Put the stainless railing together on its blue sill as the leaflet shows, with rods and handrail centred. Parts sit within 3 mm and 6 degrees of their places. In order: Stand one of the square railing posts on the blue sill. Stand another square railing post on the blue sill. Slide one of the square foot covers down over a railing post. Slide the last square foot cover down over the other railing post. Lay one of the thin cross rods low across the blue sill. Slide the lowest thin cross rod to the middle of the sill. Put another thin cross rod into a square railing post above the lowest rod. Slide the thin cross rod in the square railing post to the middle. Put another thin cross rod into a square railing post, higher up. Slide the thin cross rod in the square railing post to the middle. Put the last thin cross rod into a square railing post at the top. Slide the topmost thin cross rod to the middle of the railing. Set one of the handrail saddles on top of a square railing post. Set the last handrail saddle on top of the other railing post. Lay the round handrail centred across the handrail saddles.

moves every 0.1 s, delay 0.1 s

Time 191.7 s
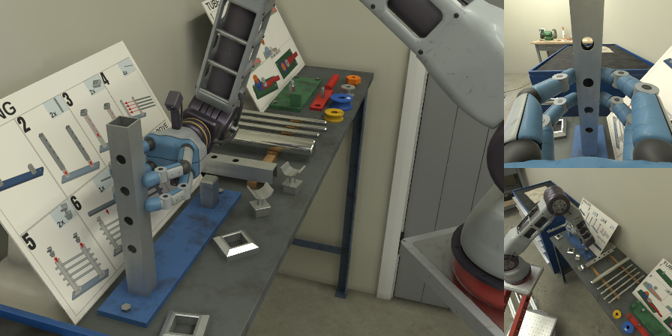C528 R463592408467500406406499533025t518480646i518521646m482521646r482480646e519507445

Rt500514495i500478492m500478492r500521492
Rt499500500i500499500m500499500r500501500
Rt500499500i500501500m500501500r500499500
hold
Rt500500499
Rt500499500i500500499m500500499r500500499
Rt500497500i500502500m500503500r500497500
Ri500503500m500503500r500497500
hold
Rt500499500i500501500m500501500
R502500506t500499500r500499500
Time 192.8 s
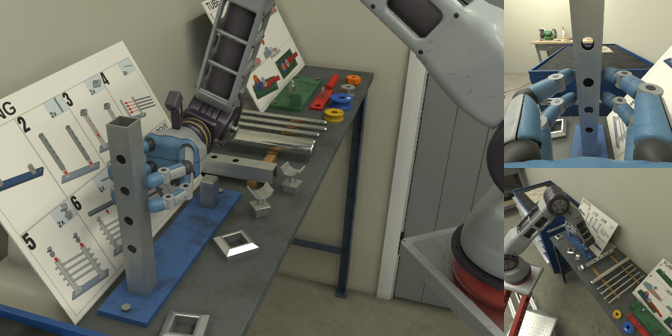C528 R463592408467500406406499533033t518476646i518525646m482525646r482476646e519507445

R506500516t500499500
R509501527501502498500i500501500
R511502534502504495500m500501501r500499501
R512503537505508490500
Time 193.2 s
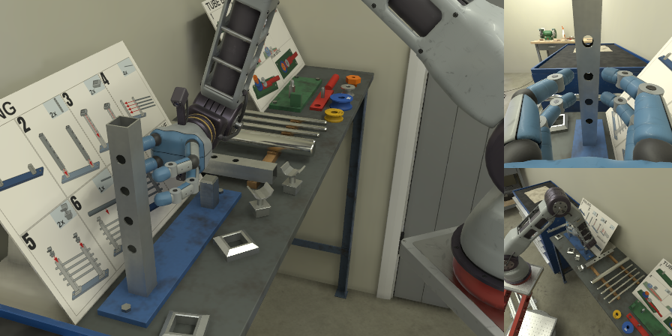C528 R466592414466501406406500534035t518475646i518525646m482525646r482475646e521508448

R510506536508513484500t500499500
R509507535510516479500
R509508535511517478500
R509507535511517478500
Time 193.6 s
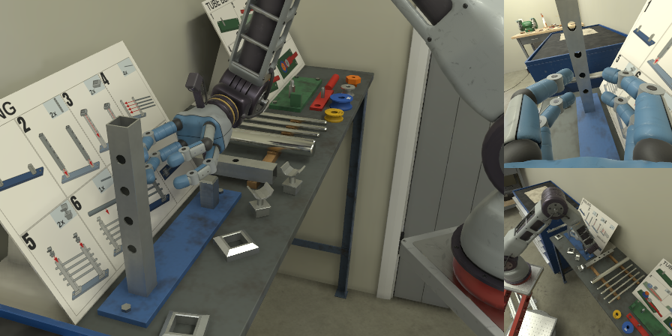C528 R470595429453518414414515550036t518474646i518526646m482526647r482474647e531501453

R508507534511517478500
R508507534511517478500
R508507535511517478500
R508508535511517478500
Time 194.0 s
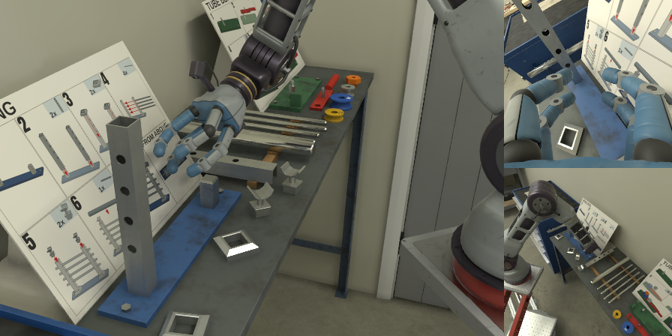C528 R473599444444546431436529571036t518474646i518526646m482526647r482474647e543491450

R507508534511517478500
R506508533511517478500
R506508534511517478500
R506508534511517478500
